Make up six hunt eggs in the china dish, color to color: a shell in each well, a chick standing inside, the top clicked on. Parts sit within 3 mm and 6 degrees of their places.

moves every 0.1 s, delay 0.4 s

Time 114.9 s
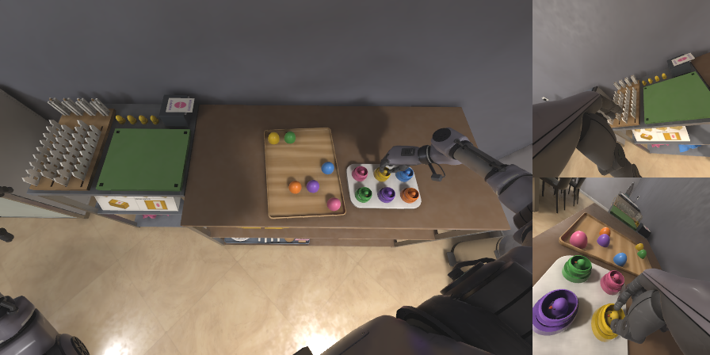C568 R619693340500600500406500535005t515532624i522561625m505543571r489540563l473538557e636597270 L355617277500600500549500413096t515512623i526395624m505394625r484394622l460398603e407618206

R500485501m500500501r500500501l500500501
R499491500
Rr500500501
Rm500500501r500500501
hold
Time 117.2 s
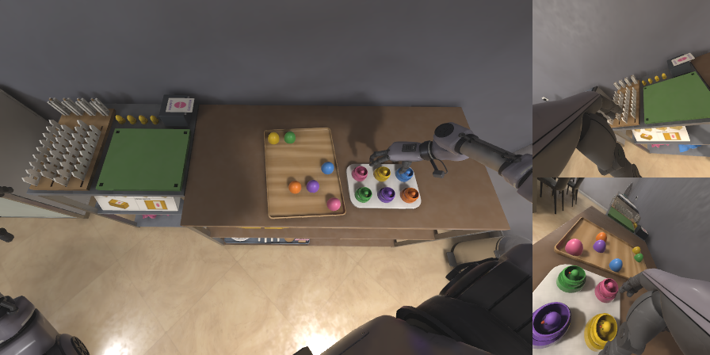C568 R615687341500600500407500536093t516494624i525600625m505604625r489540566l473538559e639587273 L355617277500600500549500413096t515512623i526395624m505394625r484394622l460398603e407618206

R445501507501505501500t500504500i500497500m500495500
R446503507501505500500t500501500i500500499m500500499
R448503507500505500500t500505500i500497500m500499500r500500499
R458502506500504500500t500501500i500499500r500500501
R471501505501503499500t500502500i500498500r500500499
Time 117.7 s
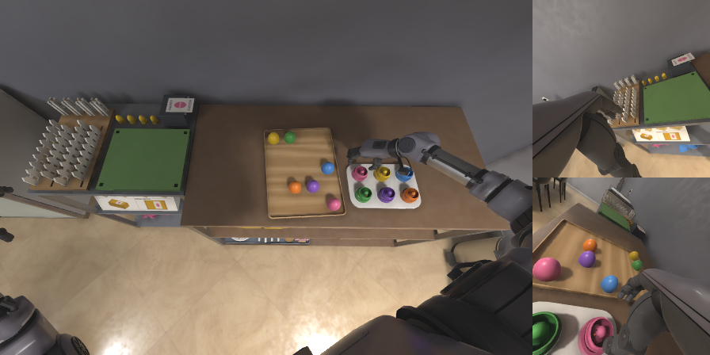C568 R589687344500600499410500543065t515507624i524585626m505588625r489540566l473538559e635602268 L355617277500600500549500413096t515512623i526395624m505394625r484394622l460398603e407618206

R485501502t500499500i500501500m500498500r500500501
R495501500500501500500i500501500m500499500
hold
hold
R500507500
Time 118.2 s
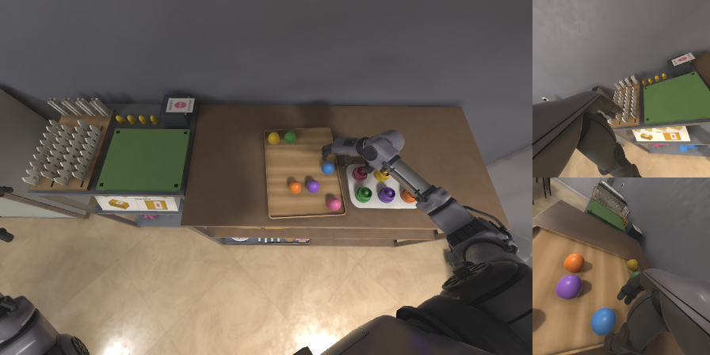C568 R566688347500600500413500550058t515511624i524583625m505585625r489540566l473538559e618624263 L355617277500600500549500413096t515512623i526395624m505394625r484394622l460398603e407618206

R500515500r500500499
R500523500
R500527500
R500524500
R500517500t500502500i500498500m500498500
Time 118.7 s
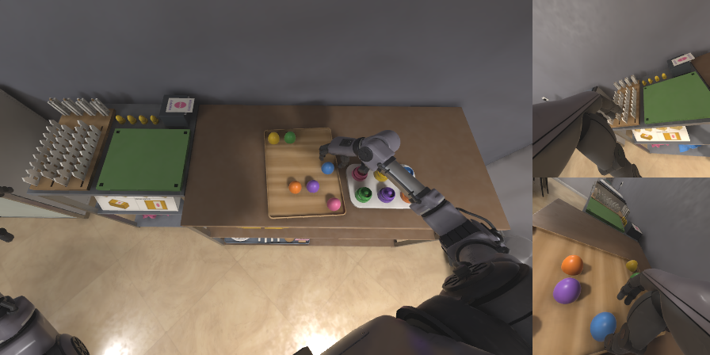C568 R564688347500600500414500551059t515510624i524583625m505584625r489540567l473538559e616626263 L355617277500600500549500413096t515512623i526395624m505394625r484394622l460398603e407618206

R501508500t500505500i500495500m500495500
R501504500t500508500i499492500m500492500
Rt500510500i499490500m500490500
Rt500511500i499489500m500489500
Rt500499500i500500499m500500499
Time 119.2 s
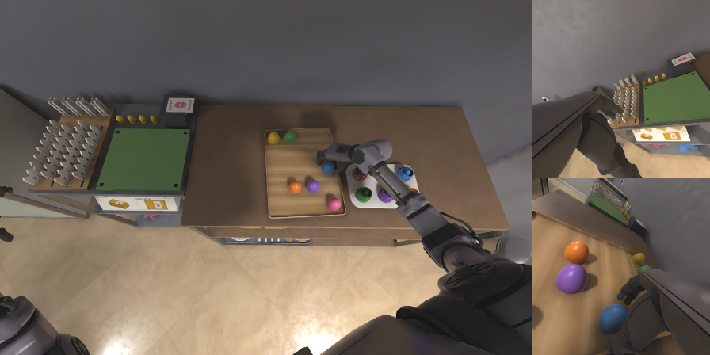C568 R564700347500600500414500551058t515510624i524583625m505583625r489540566l473538559e609631262 L355617277500600500549500413096t515512623i526395624m505394625r484394622l460398603e407618206

Rt501504499i500500499m500500499r500500499
R500499500t501510498i500499499m500499499r500500497l500500497
R500491500t501511498i500496500m500496499
R501479500t501511499i499494500m500493499r500500497
R504463500500499500500t500510498i499493499r500500497l500500498
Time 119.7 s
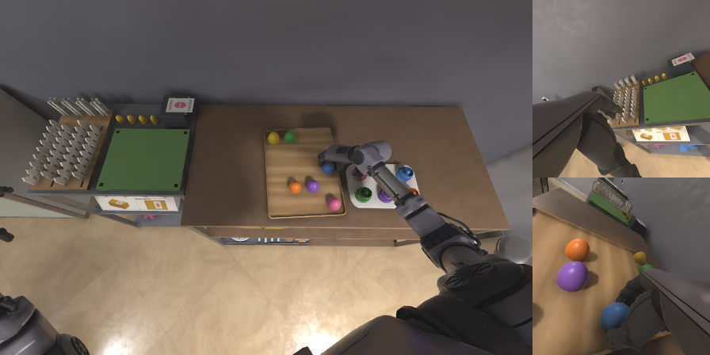C568 R564701347500600500414500551041t515517625i523573626m505574626r489540566l473538559e609632262 L355617277500600500549500413096t515512623i526395624m505394625r484394622l460398603e407618206

R510453499500498500500i499493499m500493499l500500498
R524455498500496500500t501511498r500500497l500500498
R539464496500495500500l500501498
R551477494499494500500r500501497l500501498
R556488493499494501500
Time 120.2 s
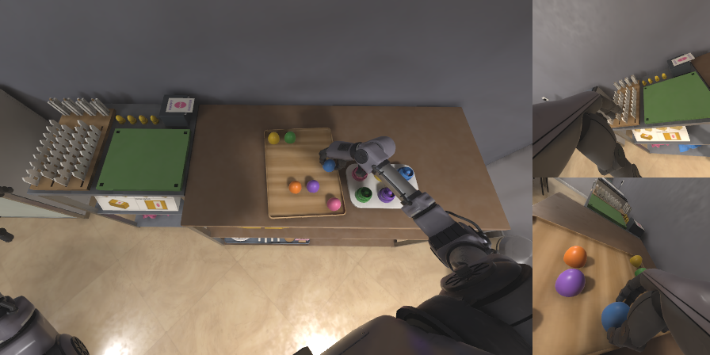C568 R565693347500600500414500550040t515520624i523574625m505574625r489540562l473538556e614628262 L355617277500600500549500413096t515512623i526395624m505394625r484394622l460398603e407618206

R556497494499495501500r500501498l500501498
R555499495500496500500
R555500495500496500500
R557499495499495500500r500502499l500501499
R558499494499495500500
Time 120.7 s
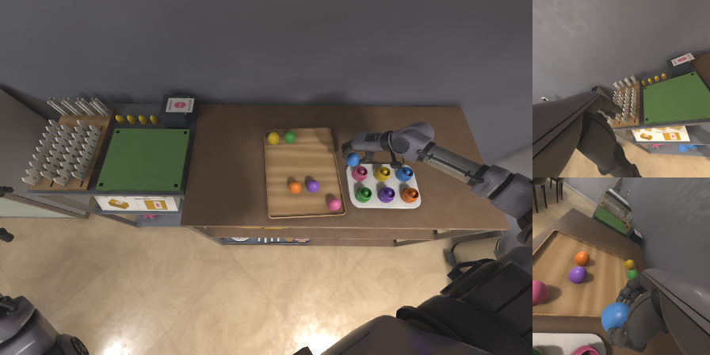C568 R582678345501600500410500544039t515519624i523573625m505573625r488541558l473539553e638591271 L355617277500600500549500413096t515512623i526395624m505394625r484394622l460398603e407618206

R558499493500494500500
R559499494500494500500
R557500493499495500500
R548500493499496500500
R536500495499497500500
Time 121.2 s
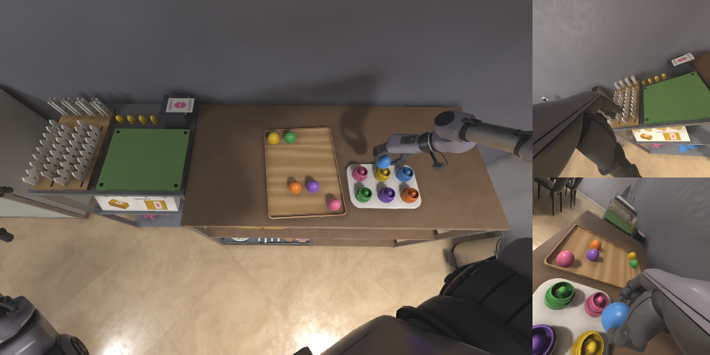C568 R613678342500600500406500535039t515519624i523573625m505573625r488543556l472540551e638571281 L355617277500600500549500413096t515512623i526395624m505394625r484394622l460398603e407618206

R520501497
R508501499500499499500
hold
hold
R500510500
